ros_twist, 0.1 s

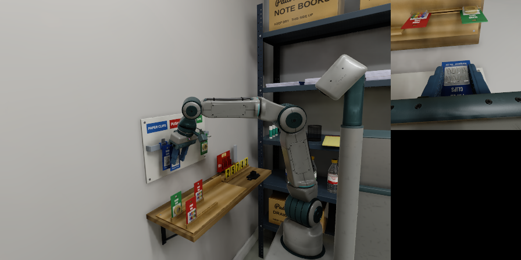R 482 255 225, 39 -2 -92, 6 100 0, 41. Camera -53 885 470, 57 -81 -15, -82 -57 -5

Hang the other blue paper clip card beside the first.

twist: {linear: {x: 0.079, y: -0.004, z: -0.017}, angular: {x: 0.00, y: 0.00, z: 0.00}}
gripper: {position: 0.039}
